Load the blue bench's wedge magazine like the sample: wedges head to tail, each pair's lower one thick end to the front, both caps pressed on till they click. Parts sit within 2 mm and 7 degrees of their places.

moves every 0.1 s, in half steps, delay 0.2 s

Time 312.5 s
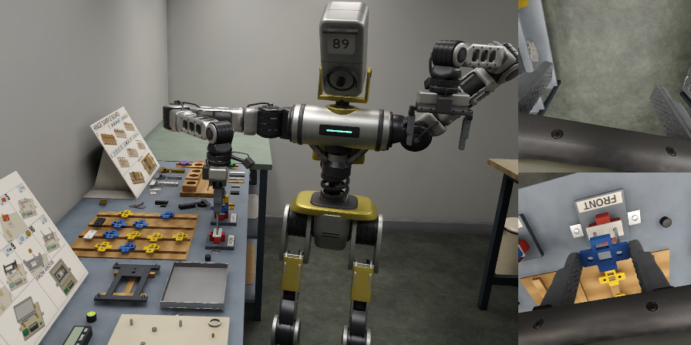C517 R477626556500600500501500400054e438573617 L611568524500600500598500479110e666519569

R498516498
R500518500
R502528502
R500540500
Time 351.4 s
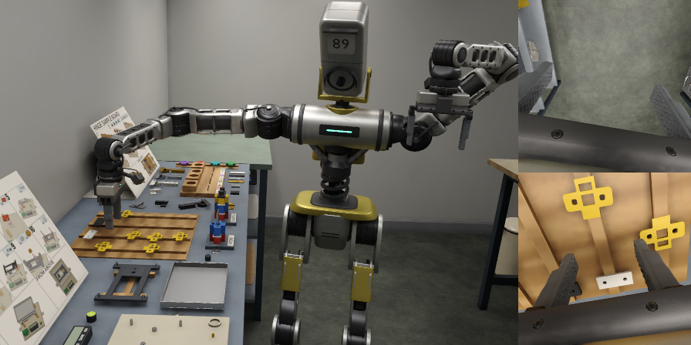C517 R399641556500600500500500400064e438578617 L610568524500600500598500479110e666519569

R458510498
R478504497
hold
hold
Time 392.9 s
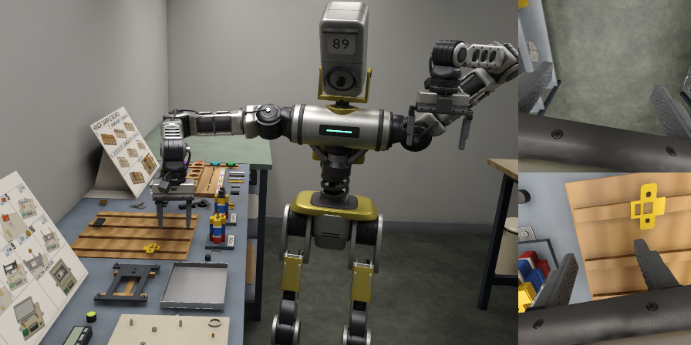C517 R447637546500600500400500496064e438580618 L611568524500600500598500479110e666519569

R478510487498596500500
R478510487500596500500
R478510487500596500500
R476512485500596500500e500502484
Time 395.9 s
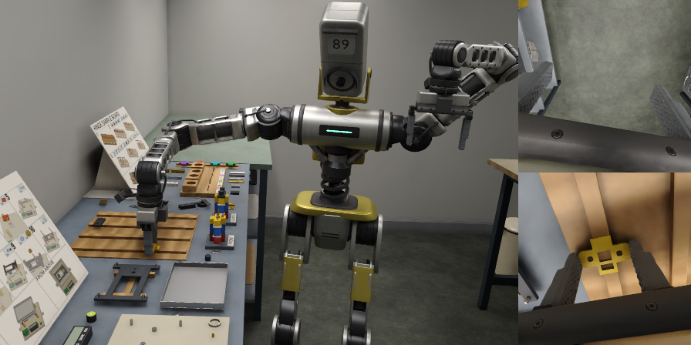C517 R433651538500600500498500600054e439587609 L611568524500600500598500479110e666519569

R511442506500482500500
R519434509500460500500
R525442509500434500500
R525456509500414500500
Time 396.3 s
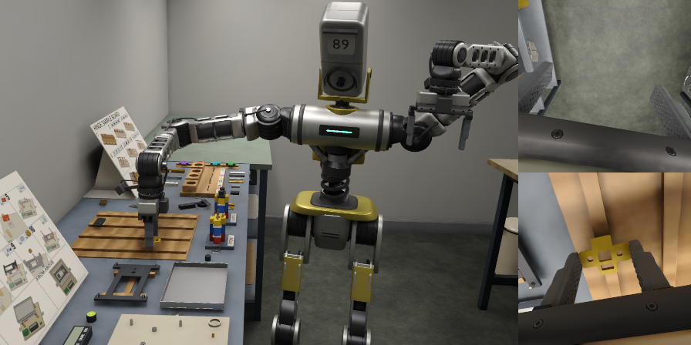C517 R434643538500600500493500600054e438585610 L611568524500600500598500479110e666519569

R527468512500406500500
R527470512500406500500
R531472512500404500500
R532474514502404500500
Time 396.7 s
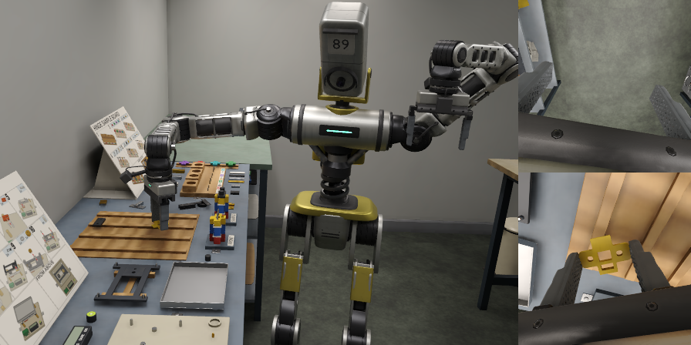C517 R439633541500600499439500580054e438582613 L611568524500600500598500479110e666519569

R534478515502404500500
R534480515500404500500
R536484515500404500500
R538486517500406500500
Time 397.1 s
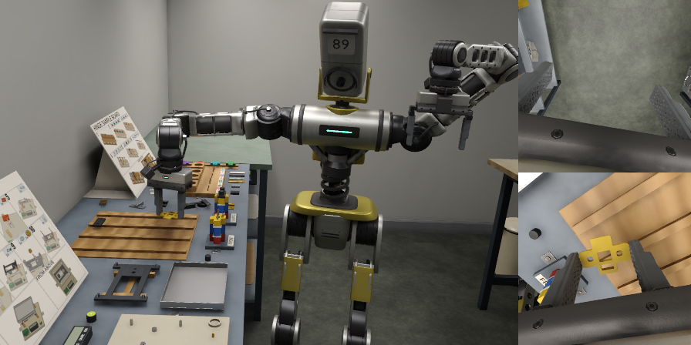C517 R446627544499600500402499521054e438580615 L611568524500600500598500479110e666519569

R538488517502406500500
R538490517502404500500
R540494515500404500500
R540496517500406500500
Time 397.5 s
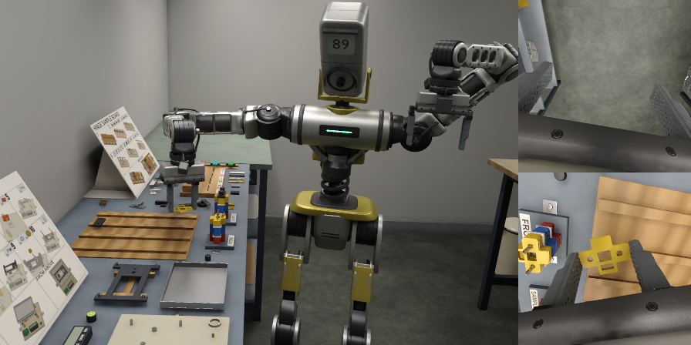C517 R454624547499600499412499452054e438578617 L611568524500600500598500479110e666519569

R540498517502406500500
R544500518502408500500
R555506523500430498500
R563512528500456498500
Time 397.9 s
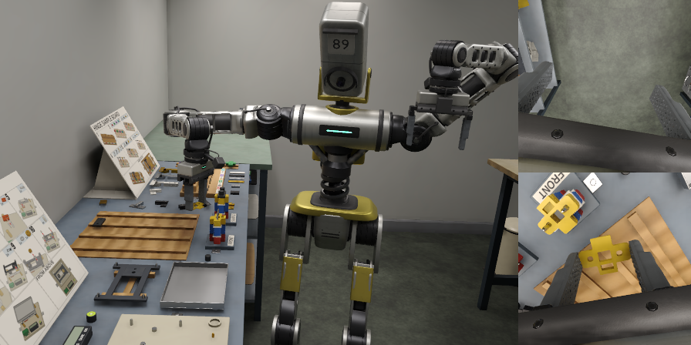C517 R463623551499600499464499407054e438578618 L611568524500600500598500479110e666519569

R553516523500480500500
R536516515502494500500
R517512506
hold
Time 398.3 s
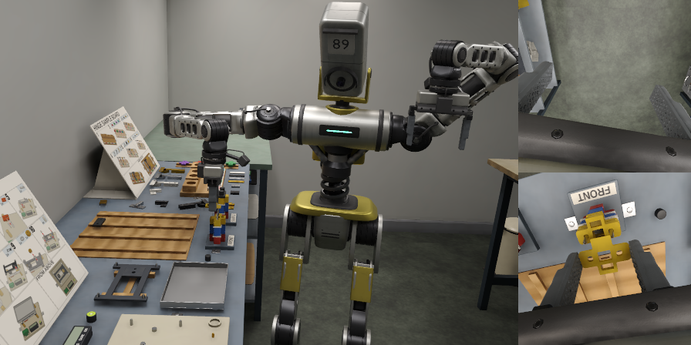C517 R475625556499600499501499400054e438579617 L611568524500600500598500479110e666519569

hold
hold
R498506500
R498512498
R498516498
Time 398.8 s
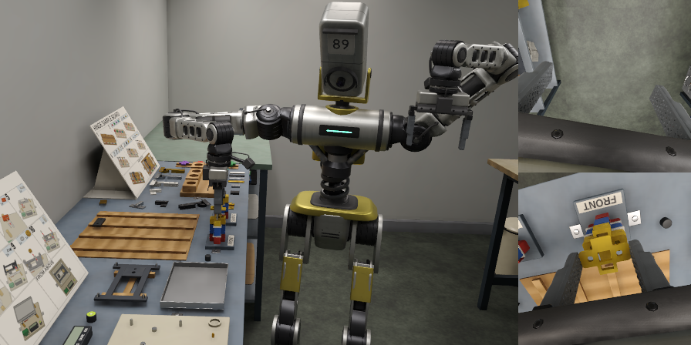C517 R477627556500600500501500400054e438580616 L611568524500600500598500479110e666519569

R500516498
R500518500
R500520500
hold
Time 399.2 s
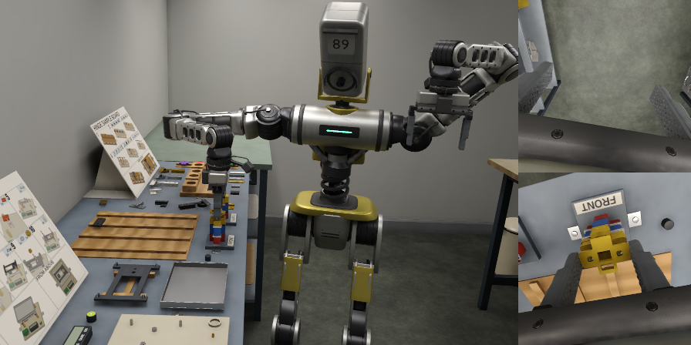C517 R477629556500600500501500400054e438580616 L611568524500600500598500479110e666519569

R500504500
hold
hold
R500500500500500500510
hold
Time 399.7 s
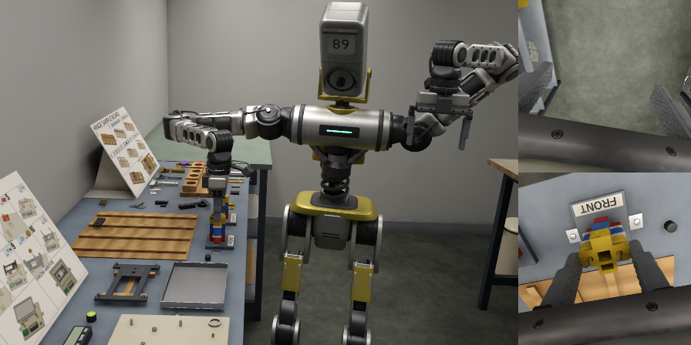C517 R477632556500600500501500400054e438580617 L611568524500600500598500479110e666519569

hold
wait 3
R498498500
R482492500
R462488501
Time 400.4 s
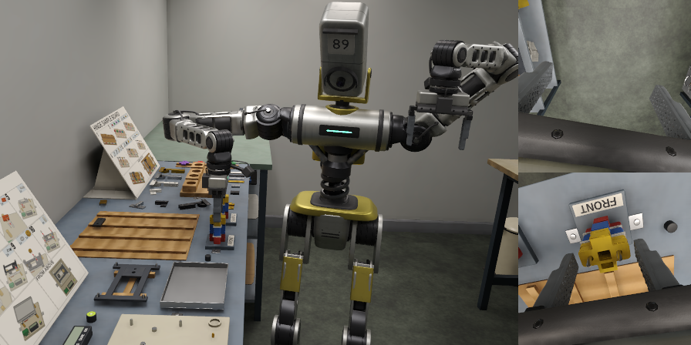C517 R477632556500600500501500400064e438580617 L611568524500600500598500479110e666519569

R437490506
R416496513
R403504517
R398510521
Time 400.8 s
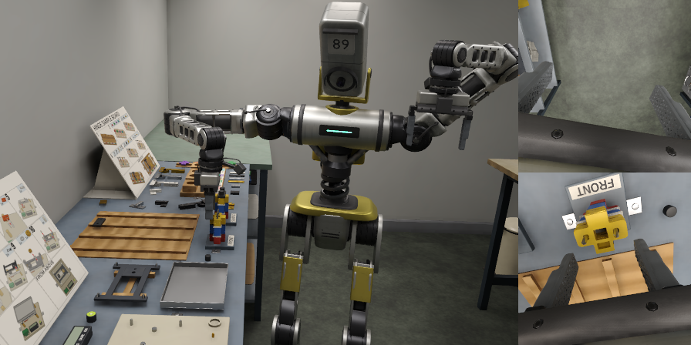C517 R469630557500600500501500400064e438576622 L611568524500600500598500479110e666519569

R398512521e509470541
R398514523500498500500e508480529
R400514523e507486523
R400516525
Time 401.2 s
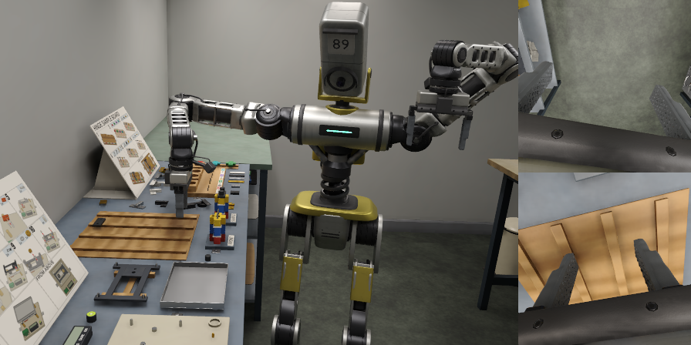C517 R448632561500600500501500400064e440568632 L611568524500600500598500479110e666519569

R400516525
R400516525
R402518523
R402520525
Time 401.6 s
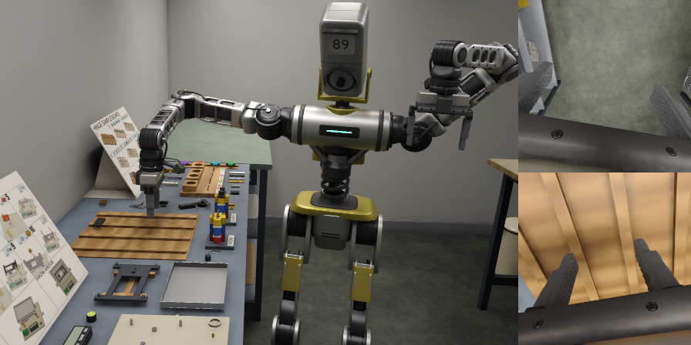C517 R426635566500600500502500400064e441566635 L611568524500600500598500479110e666519569

R402520525500498502500
R402518525
R406518522
R415518519
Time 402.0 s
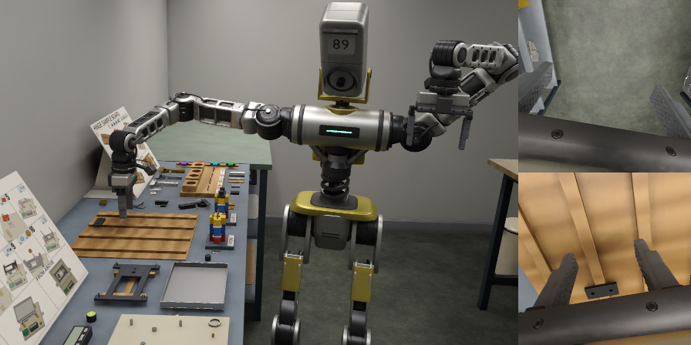C517 R405639572500600500502500400064e440568633 L611568524500600500598500479110e666519569

R435516516
R458510511
R479504503
R494500499500500500500
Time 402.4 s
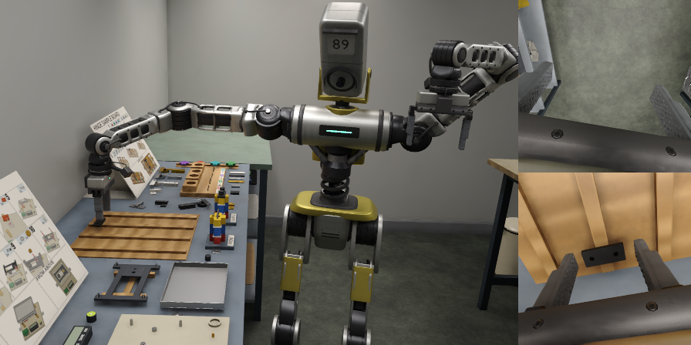C517 R387643577500600500503500400064e438574626 L610568524500600500598500479110e666519569

hold
R500500500
R500504500
R500516500
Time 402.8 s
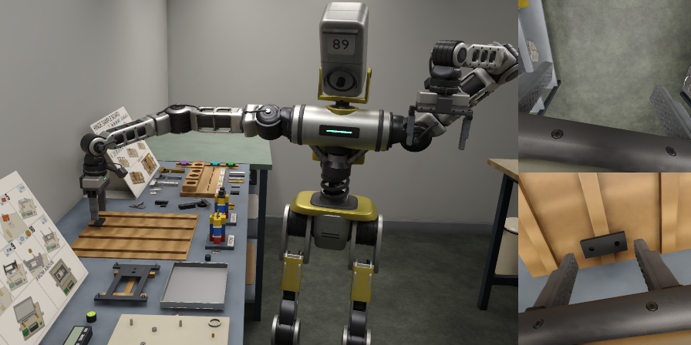C517 R384644577500600500503500400064e438576624 L611568524500600500598500479110e666519569

R500530500
R500534502
R500528502
R500514500
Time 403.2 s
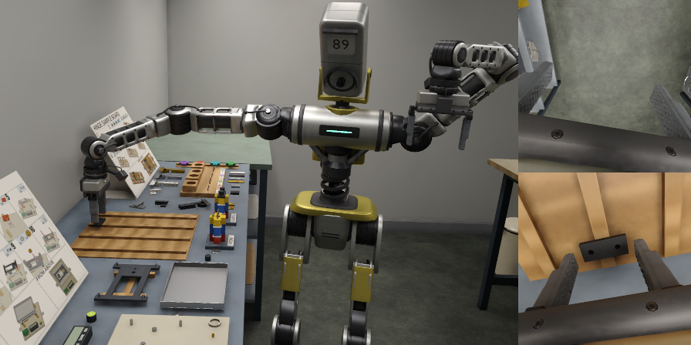C517 R384647577500600500503500400064e438577623 L611568524500600500598500479110e666519569

R500504500
hold
R500500500500500500460
R500500500500500500460
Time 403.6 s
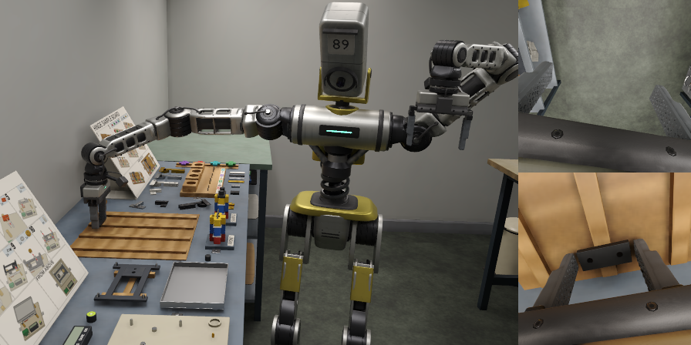C517 R384651578500600500503500400064e438578622 L611568524500600500598500479110e666519569

R500500500500500500460
R500500500500500500490
R502490500500500500490
R506474499500500500490
R519454496
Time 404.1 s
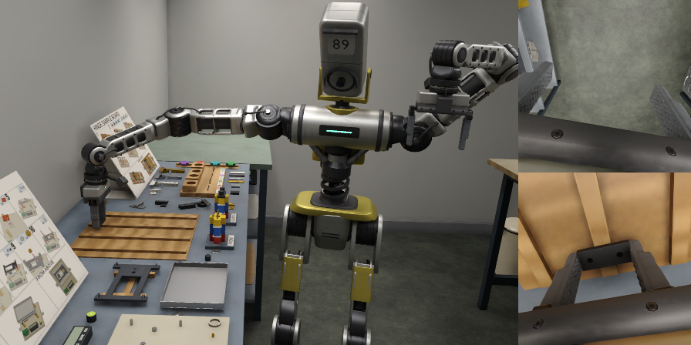C517 R384651578500600500503500400054e438578622 L611568524500600500598500479110e666519569

R540438491
R562434486
R579442482
R587452481
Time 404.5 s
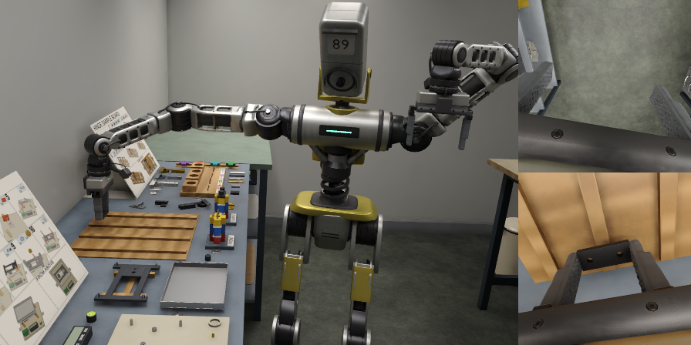C517 R389642577500600500503500400054e439573627 L610568524500600500598500479110e666519569

R591460480e510478532
R596466478e508490527
R598472479e506492517
R598476479
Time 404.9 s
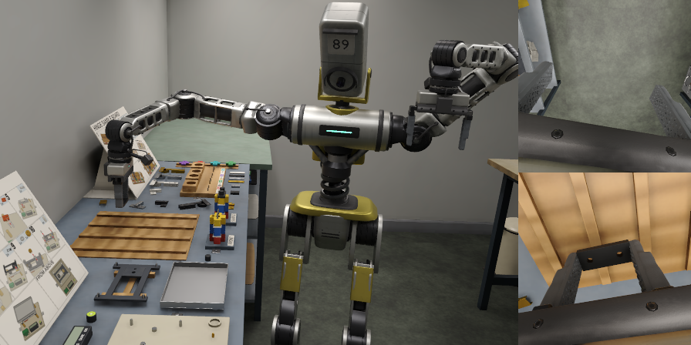C517 R406631573499600500503500400054e441565635 L611568524500600500598500479110e666519569

R598482477500502498500
R598484477
R600486477
R600490477
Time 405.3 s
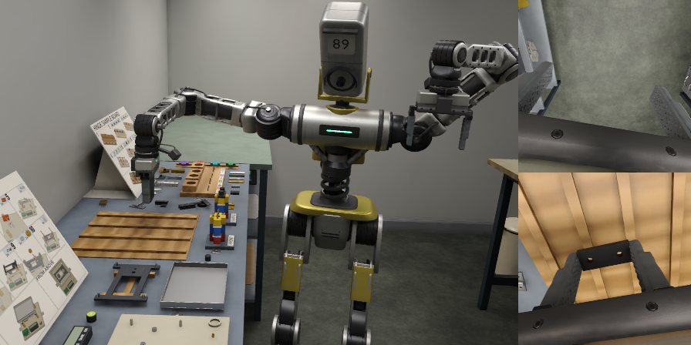C517 R427625568499600500502500400054e442564638 L611568524500600500598500479110e666519569

R600494477
R600498477
R600500477
R596504478500502500500
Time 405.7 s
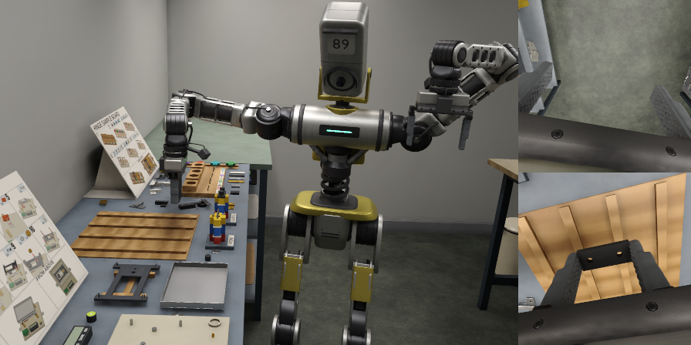C517 R449623563500600500502500400054e441566634 L611568524500600500598500479110e666519569

R591510480
R575514484
R552516489
R527514493
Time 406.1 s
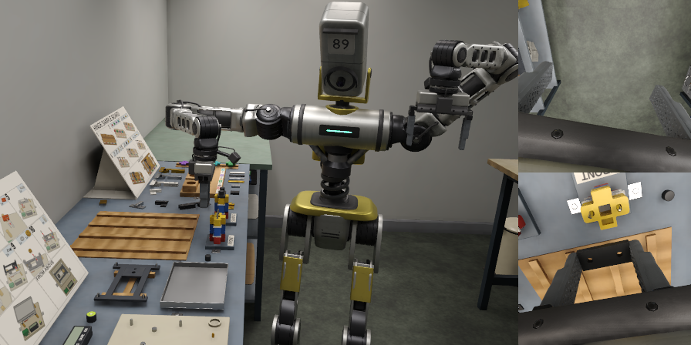C517 R469624558499600500501500400054e438575622 L611568524500600500598500479110e666519569

R510508497
hold
hold
R500504500
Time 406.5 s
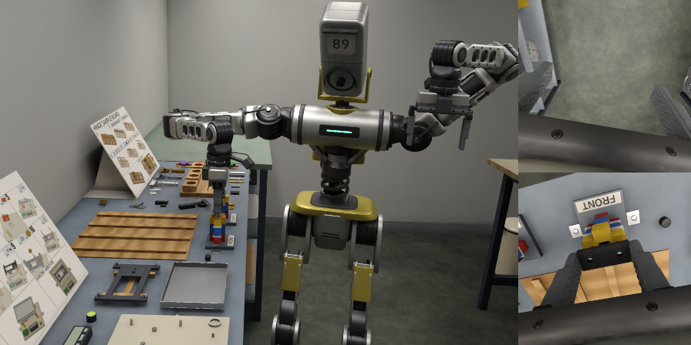C517 R477626556500600500501500400054e438580616 L611568524500600500598500479110e666519569

R502510500
R502514500
R500516500
R500518500
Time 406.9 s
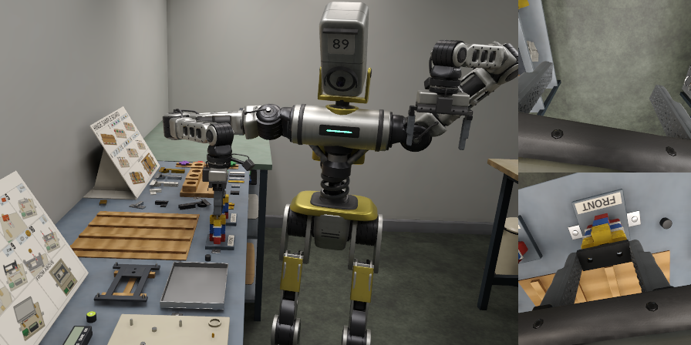C517 R477628556500600500501500400054e438580616 L611568524500600500598500479110e666519569

R502518500
R502510500
hold
hold
